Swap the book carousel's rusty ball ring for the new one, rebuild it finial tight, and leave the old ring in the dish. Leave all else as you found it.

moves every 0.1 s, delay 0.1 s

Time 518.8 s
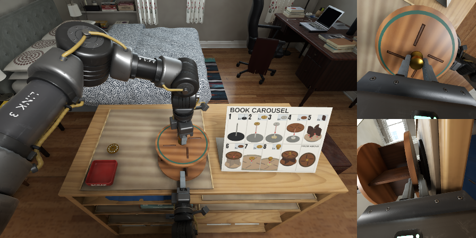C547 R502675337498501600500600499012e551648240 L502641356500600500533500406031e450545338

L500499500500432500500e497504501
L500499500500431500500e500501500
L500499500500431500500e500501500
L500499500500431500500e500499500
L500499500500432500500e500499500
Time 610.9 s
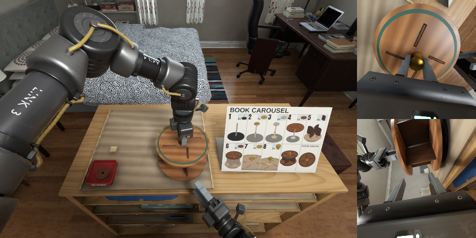C547 R514656315441500581501600501060e611636242 L502643356500600500524500403031e454538337

L501500500500551500500e500500500
L501500500500548500500e499500500
L500500500500548500500e499500500
L500500500500545500500
L500500500500541500500
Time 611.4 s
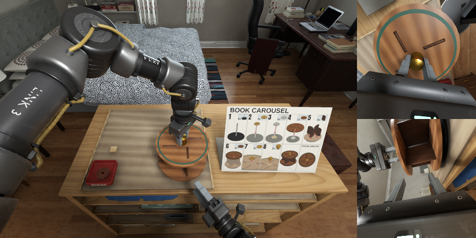C547 R514656315441500581501600501060e611636242 L502643356500600500443500418031e454539337

L500500500500527500500
hold
hold
hold
L500500500500501500519
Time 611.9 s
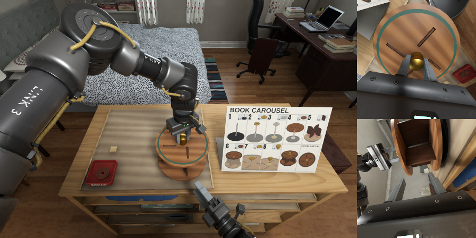C547 R514656315441500581501600501060e611636242 L502643356500600500413500451031e455537336

hold
hold
hold
hold
hold
L500497499
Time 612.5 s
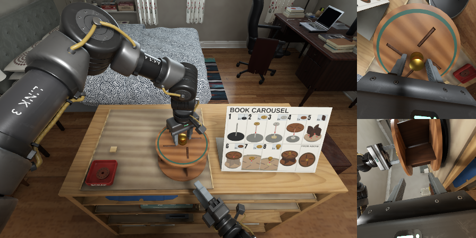C547 R514656315441500581501600501060e611636242 L502643356500600500413500451050e455537336

L500493499
L500485500500500500505
L500475500
L500464500500500500522
L500455500
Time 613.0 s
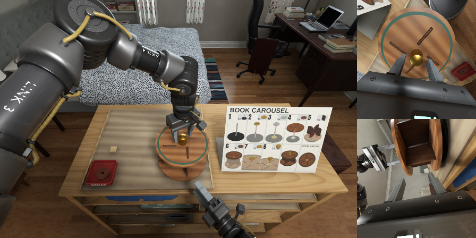C547 R514656315441500581501600501060e611636242 L502636356500600500413500451062e455533335

L499457499500500500511
L499466500
L500480500
hold
L500498500
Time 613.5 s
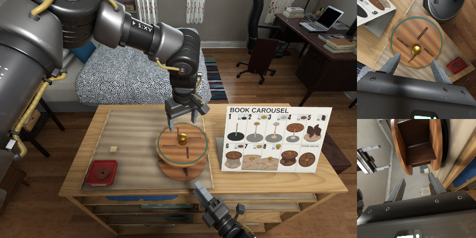C547 R514656315441499581501600501060e611636242 L502621356500600500413500451080e452521332

hold
hold
L500500500
hold
hold
